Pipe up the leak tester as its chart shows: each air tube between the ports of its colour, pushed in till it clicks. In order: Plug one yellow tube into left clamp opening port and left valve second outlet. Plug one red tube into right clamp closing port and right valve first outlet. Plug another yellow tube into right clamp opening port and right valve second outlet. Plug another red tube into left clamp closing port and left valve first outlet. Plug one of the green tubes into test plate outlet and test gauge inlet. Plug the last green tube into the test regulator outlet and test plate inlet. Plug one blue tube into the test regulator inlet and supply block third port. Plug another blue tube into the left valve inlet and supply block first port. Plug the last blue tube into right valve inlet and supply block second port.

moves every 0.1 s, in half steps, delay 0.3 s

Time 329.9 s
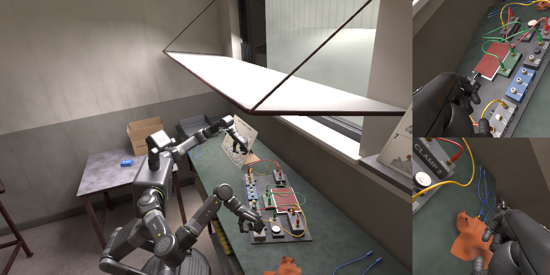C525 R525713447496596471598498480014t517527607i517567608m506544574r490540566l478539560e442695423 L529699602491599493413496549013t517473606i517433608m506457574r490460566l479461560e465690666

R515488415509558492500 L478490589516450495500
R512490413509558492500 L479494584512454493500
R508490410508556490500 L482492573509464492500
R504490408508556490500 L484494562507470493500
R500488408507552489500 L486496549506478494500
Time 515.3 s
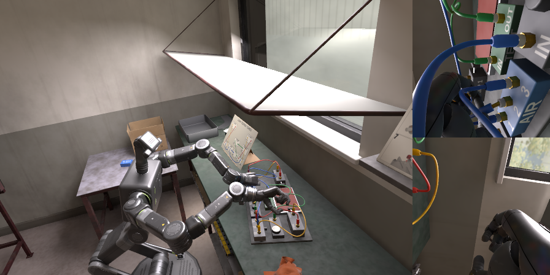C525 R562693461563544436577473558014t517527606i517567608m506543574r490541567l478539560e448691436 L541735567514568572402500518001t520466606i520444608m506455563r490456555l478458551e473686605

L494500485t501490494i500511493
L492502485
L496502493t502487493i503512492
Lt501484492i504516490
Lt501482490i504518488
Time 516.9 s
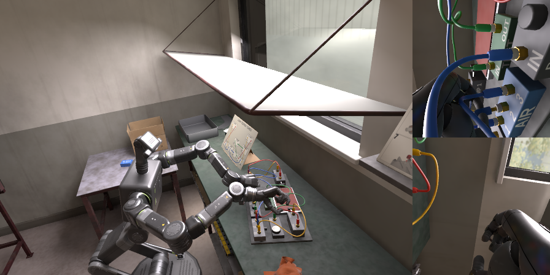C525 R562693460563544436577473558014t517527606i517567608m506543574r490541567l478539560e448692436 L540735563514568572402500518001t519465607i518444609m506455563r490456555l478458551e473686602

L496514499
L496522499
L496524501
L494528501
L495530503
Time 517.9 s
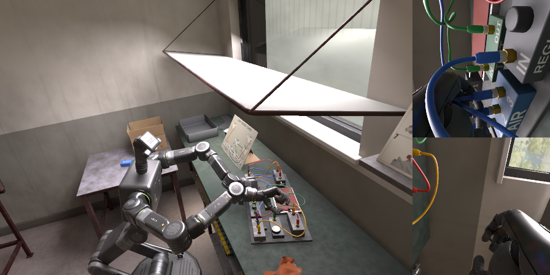C525 R562693460563544436577473558014t517527606i517567608m506543574r490541567l478539560e448692436 L540739562514568572402501518001t516465606i518443609m506455563r490456555l478458551e474688601

R500498502
hold
L499514502
L499506502
L499500502
L499496502
hold
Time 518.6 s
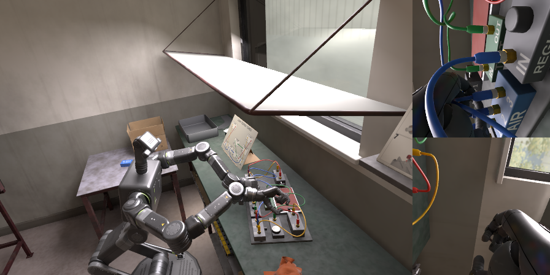C525 R562693461563544436577473558014t517527606i517567608m506543574r490541567l478539560e449692436 L540739562514568572402501518001t515465606i518443609m506455563r490456555l478458551e474689601

L499498502500500500500
Lt504480488i504520485m500500501r500501501
Lt503490495i502509492m500501505r499500503l501502503
Lt502502500i500495497m500501509r500503508l501502506
L499500502t501507500i498490498m500499507r500502506l501502507
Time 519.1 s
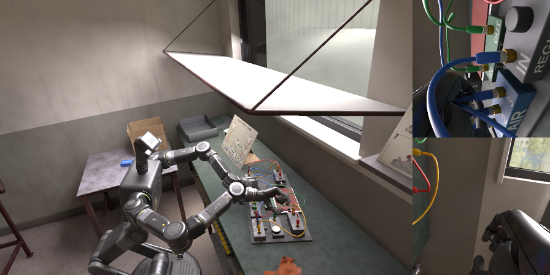C525 R562693460563544436577473558014t517527606i517567608m506543574r490541567l478539560e448692436 L540739562513568572402500518001t516465606i519443610m506455563r490456555l478458551e474688601

Lt501509501i498489500m500500504r500501504
Lt500508501i499493501m500500502r500500504
Lt500505500i500498500m500500502r500501504l500500502
Lt500503500m500500502r500500505
Li500501500r500501505
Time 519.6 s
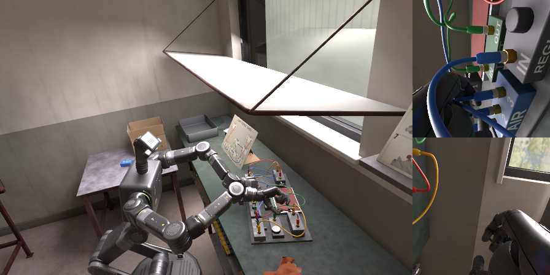C525 R562693460563544436577473558014t517527606i517567608m506543574r490541567l478539560e448692436 L540739562514568572402500518011t517471606i517434608m506456571r490459562l479461558e474688601

Lr500500505
Lt500499500r500500503
Lt500498500
hold
L499496502t500498500r500499500
L498484499t500498499
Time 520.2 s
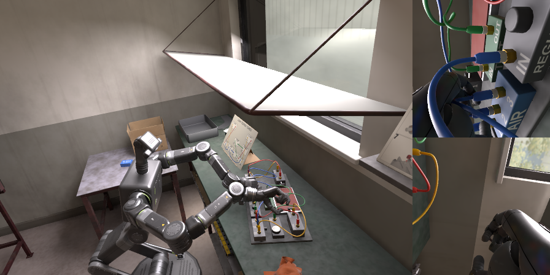C525 R562693460563544436577473558014t517527606i517567608m506543574r490541567l478539560e448692436 L540739562514568572402500518016t517476607i517433608m506456574r490460568l478461560e474688601

L494468491
L492444483r499500499
L488426474e492462473
L488404466503502495500r500500498e486450466
L483394465508502490500t500500501e484454467
L479392491513504478500
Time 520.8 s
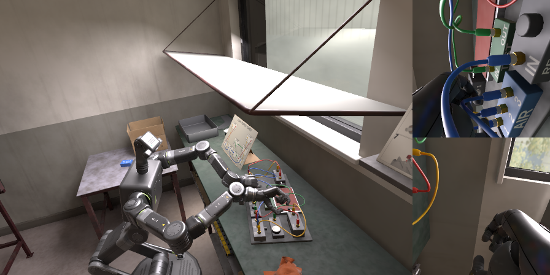C525 R563693461563544436577473558014t517527606i517567608m506543574r490541567l478539560e448692436 L539732560513568572402500518013t518473606i517433608m506456574r490460568l478461560e473683599

L475402524519506469500
L474426574518506463500
L472452607514506466500
L471472628506502474500e480476622
L469480637499498480500e470480626
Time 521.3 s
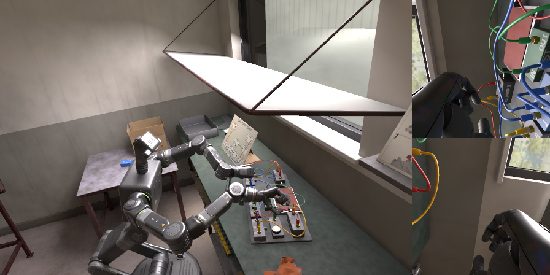C525 R562693460563544436577473558014t517527606i517567608m506543574r490541567l478539560e448691436 L535707558527557578404514523013t517473607i517433608m506456574r490460566l478461560e469671602

L467484639489494490500e461490631
L463486638482492500500e451500633
L456490636472488513500e442510629
L449484633465482519500e432510621
L437474622459480526500e425512610
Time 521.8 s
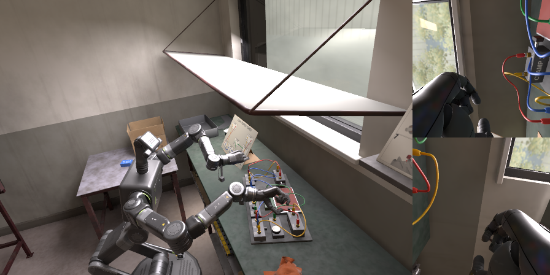C525 R562693460564544436577473558014t517527606i517567608m506543574r490541567l478539560e448691436 L528700589537551578408532523013t517473607i517433608m506456574r490460566l478461560e461667634

L422466611456480531500e420510597
L417466590460482530500e428510577
L418466571465484527500e436510560
L430470550474486521500e452506540
L439474537479490517500e460504530
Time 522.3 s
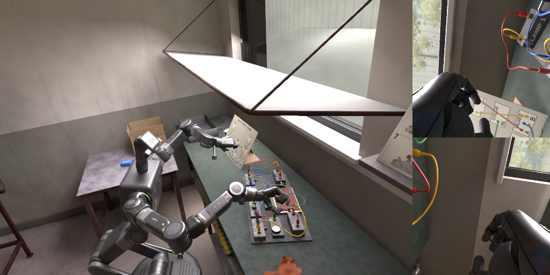C525 R562693461563544436577473558014t517527606i517567608m506543574r490541567l478539560e448691436 L515697617517576563402519503013t517473607i517433608m506456574r490460566l478461560e446669657

L455480525486492511500
L467484516489494507500
L481492507
L492494502499500502500
hold
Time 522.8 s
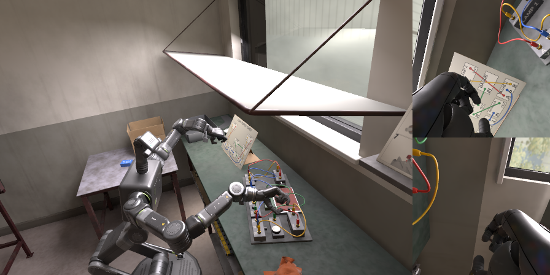C525 R562693461563544436577473558014t517527606i517567608m506543574r490541567l478539560e448692436 L498691629498589545400502491013t517473607i517433608m506456574r490460566l478461560e433671668

hold
hold
hold
hold
L498498499
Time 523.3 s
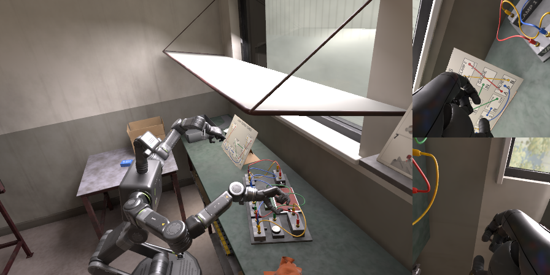C525 R562693461563544436577473558014t517527606i517567608m506543574r490541567l478539560e448692436 L495690630495590542401500490013t517473607i517433608m506456574r490460566l478461560e432671669

hold
hold
hold
hold
hold
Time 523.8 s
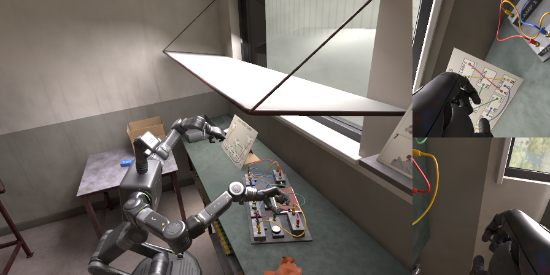C525 R562693461563544436577473558014t517527606i517567608m506543574r490541567l478539560e448692436 L495690630495590543401500489013t517473607i517433608m506456574r490460566l478461560e432671669

hold
hold
hold
hold
hold
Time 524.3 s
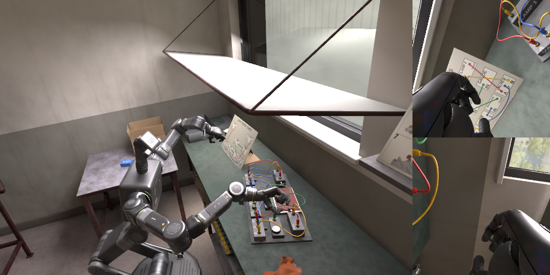C525 R562693461563544436577473558014t517527606i517567608m506543574r490541567l478539560e448692436 L495690630495590543401500489013t517473607i517433608m506456574r490460566l478461560e432671669

done
